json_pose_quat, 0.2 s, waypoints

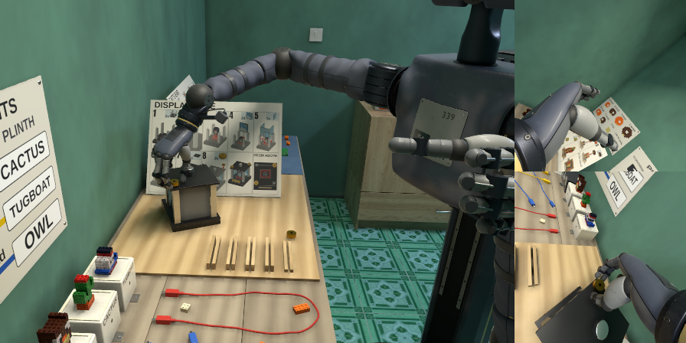R 587 -360 152, -1 0 -100, 91 40 -1, 31, tips 15 24 124, 24 69 125, 7 70 126, -10 40 65, -21 39 59. L 516 364 481, 95 -28 14, -25 -95 -21, 96, tips 15 12 123, 21 -106 124, 4 -106 125, -13 -107 122, -28 -104 102. Base. Camera 792 610 608, -37 -84 -40, -92 40 3
{"right": {"position": [0.587, -0.360, 0.152], "rotation": [0.005, -0.546, -0.838, 0.001], "gripper": 0.031, "thumb": [0.015, 0.024, 0.124], "index": [0.024, 0.069, 0.125], "middle": [0.007, 0.070, 0.126], "ring": [-0.010, 0.040, 0.065], "little": [-0.021, 0.039, 0.059]}, "left": {"position": [0.516, 0.364, 0.481], "rotation": [0.026, 0.634, -0.164, 0.756], "gripper": 0.096, "thumb": [0.015, 0.012, 0.123], "index": [0.021, -0.106, 0.124], "middle": [0.004, -0.106, 0.125], "ring": [-0.013, -0.107, 0.122], "little": [-0.028, -0.104, 0.102]}, "base": [0.000, 0.000, 0.000]}

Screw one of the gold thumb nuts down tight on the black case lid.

{"right": {"position": [0.588, -0.361, 0.153], "rotation": [0.003, -0.408, -0.913, -0.002], "little": [-0.021, 0.039, 0.060]}}
